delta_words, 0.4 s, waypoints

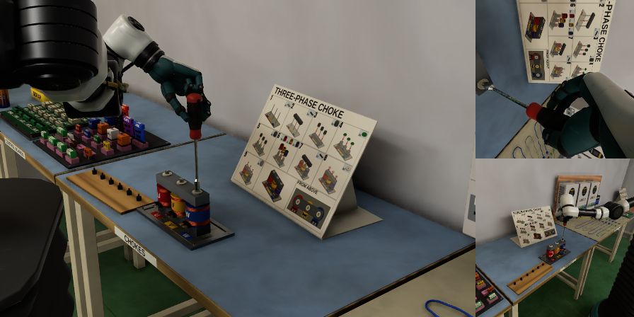R -102 389 1278, 37 65 -67, 72 26 65, 24, tips 14 30 124, 24 70 124, 7 69 125, -10 43 56, -22 42 51. Base. Camera 663, 0 35 94, 100 1 0

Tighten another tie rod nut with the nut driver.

R right 1 up 3 near 1 ccw 5 tipright 1 close 15t505526490i498489497m499486495r500500500l501499501 B500500500
